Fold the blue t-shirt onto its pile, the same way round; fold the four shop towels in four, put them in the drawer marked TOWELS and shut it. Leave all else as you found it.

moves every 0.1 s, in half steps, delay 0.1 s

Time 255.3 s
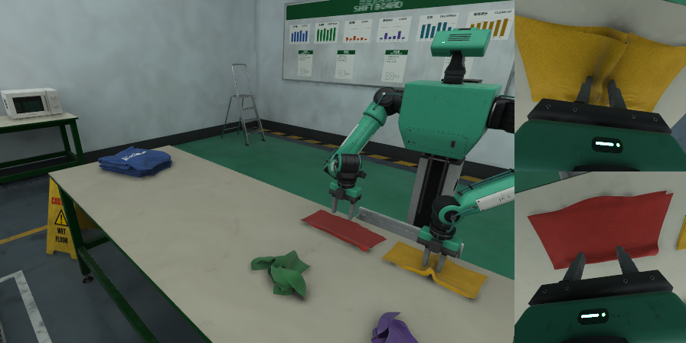C522 R586650502500600500570500429061e600632587 L648667444500600500570500429034e723560432

L501500501500500500493
L501500501500500500490
hold
L501500501499500501503
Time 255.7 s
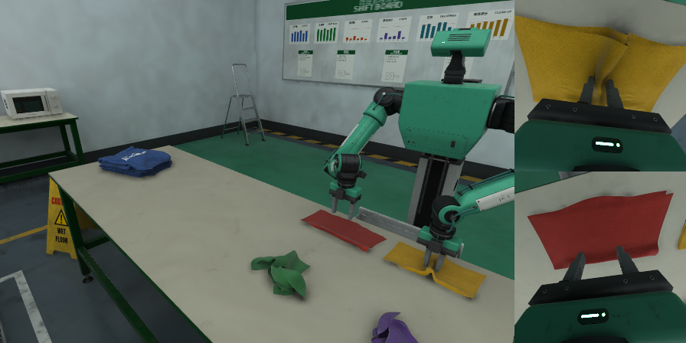C522 R586650502500600500570500429061e600632587 L648667444500600500570500429024e723560432

L501500501499500501495
L501500501500500500500
hold
hold
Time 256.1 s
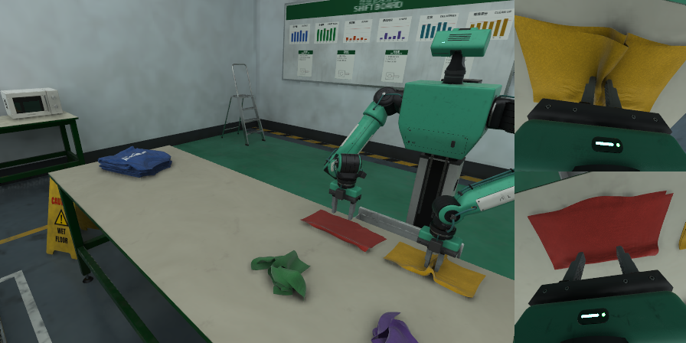C522 R587650502500600500570500429061e600632587 L648667444500600500570500429019e724560432

L501500501500500500493
hold
L501500501500500500495
hold
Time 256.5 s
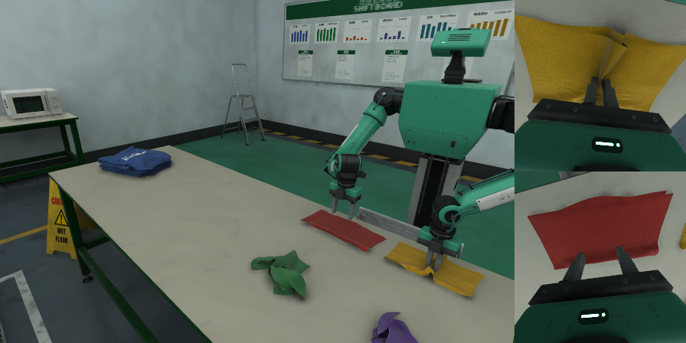C522 R587650502500600500570500429061e600632587 L648667444500600500570500429005e724560432

L500500503500500500495
hold
hold
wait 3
L503492503
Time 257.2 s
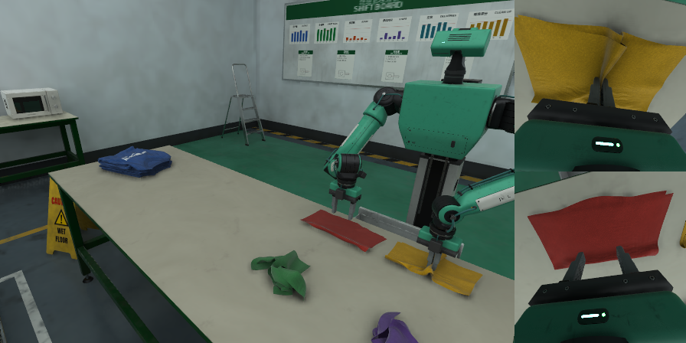C522 R587650502500600500570500429061e600632587 L648667444500600500570500429003e723560432

L503484503
L501470501
L503462503
L503460503e506476497
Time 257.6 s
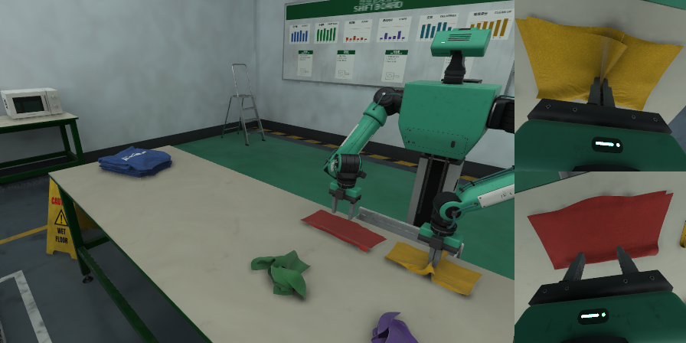C522 R587650502500600500570500429061e600632587 L648661445500600500570500429003e725558431

Re501496499 L503460503e503474500
L503462503
L504468504
L501472501
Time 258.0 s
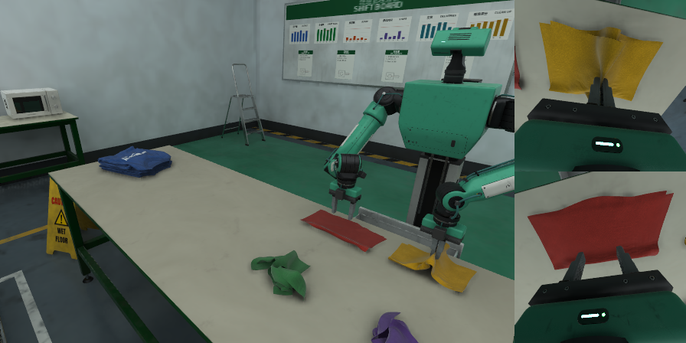C522 R586650502500600500570500428061e601631587 L649655445500600500570500429003e727552431

L501480501
hold
hold
L501498501
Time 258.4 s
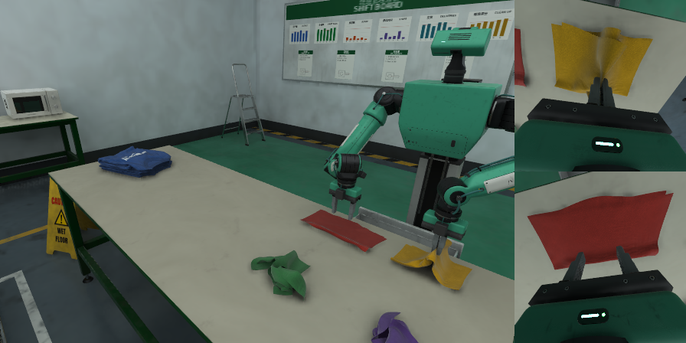C522 R586650502500600500570500429061e601631587 L649652445500600500570500429003e728551431

hold
L501494501
L501478501
L503460503
L508440506
L515430507e517460500
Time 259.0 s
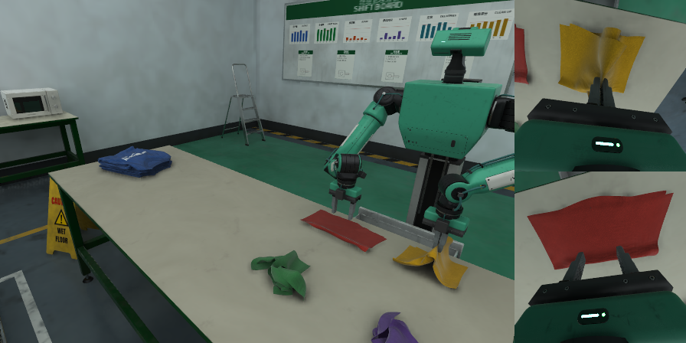C522 R586650502500600500570500429061e601631587 L649645445500600500570500429003e730548430

L520434506
L522446509
L534460512
L545470518
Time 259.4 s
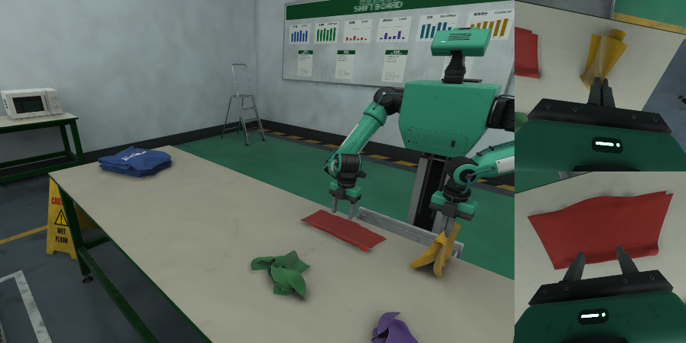C522 R586650502500600500570500429061e601631587 L653634447499600500570500429003e737540430

L559476524499498499500
L567482527e551484498
L570486530500498500500
L570492533
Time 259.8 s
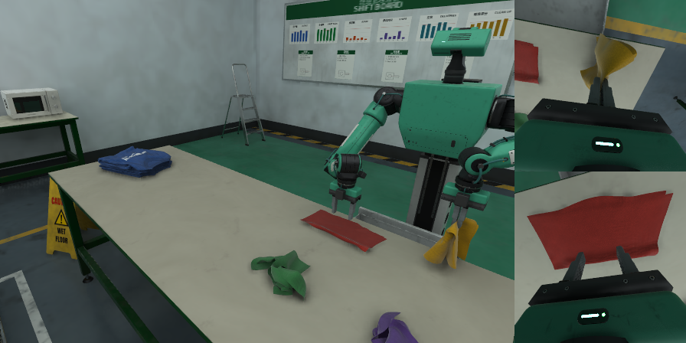C522 R587650502500600500570500429061e601631587 L666630451500600499571500429003e749537429

L570498533500498497500
L569504534499498496500
L570510538496500496500e535502502
L571516540496500496500e540518501
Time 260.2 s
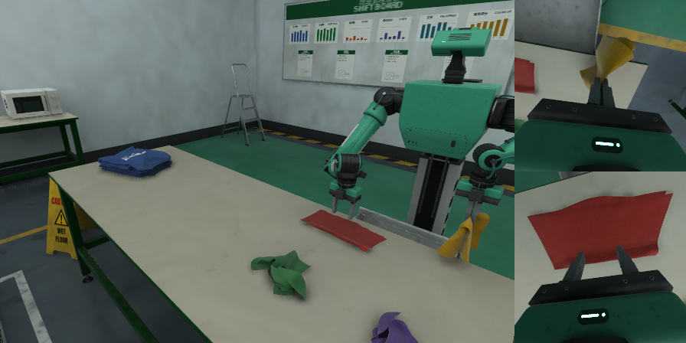C522 R587650502500600500570500429061e601631587 L682630460501600498571498430003e760538430

L569520537e542534501
L564526535497498497500e538534499
L554528531496498496500e524530499
L545530526e520534500
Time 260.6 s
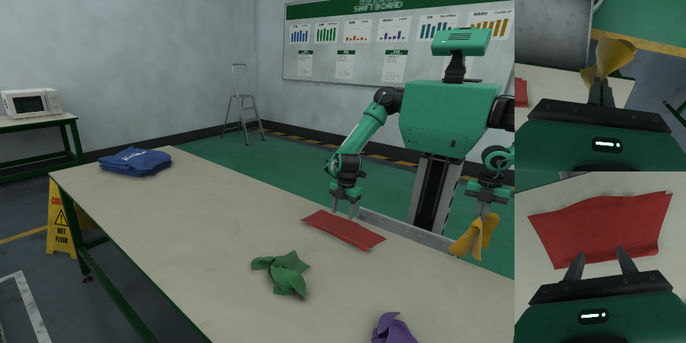C522 R587650502500600500570500429061e601631587 L696636467503600496572495431003e769544430

L532532519497500494500e511542497
L524536513494500494500e496538496
L520546512494500494500e483528494
L515554510496500496500
